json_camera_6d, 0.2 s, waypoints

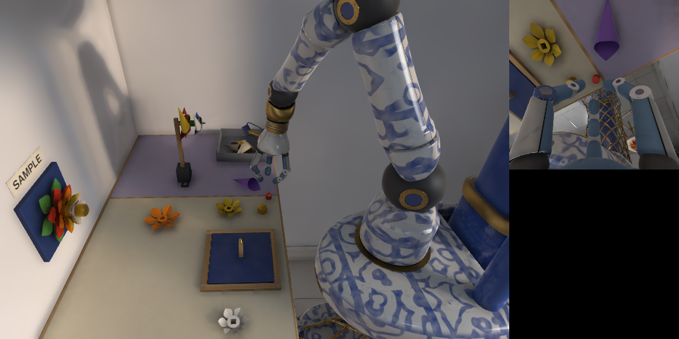R 39 18 952, -12 83 55, 87 -17 45, 32, tips 0 -24 147, 20 12 147, -21 12 147. Base. Camera 660, 0 -80 -59
{"arm": {"position": [0.039, 0.018, 0.952], "rotation": [-0.470, -0.531, 0.705, 0.875, -0.173, 0.453], "gripper": 0.032, "thumb": [0.000, -0.024, 0.147], "index": [0.020, 0.012, 0.147], "middle": [-0.021, 0.012, 0.147]}, "base": [0.000, 0.000, 0.000]}

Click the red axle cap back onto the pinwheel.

{"arm": {"position": [0.041, 0.034, 0.958], "rotation": [-0.399, -0.540, 0.741, 0.916, -0.211, 0.340], "gripper": 0.032, "thumb": [0.000, -0.024, 0.147], "index": [0.021, 0.012, 0.147], "middle": [-0.021, 0.012, 0.147]}, "base": [0.000, 0.000, 0.000]}
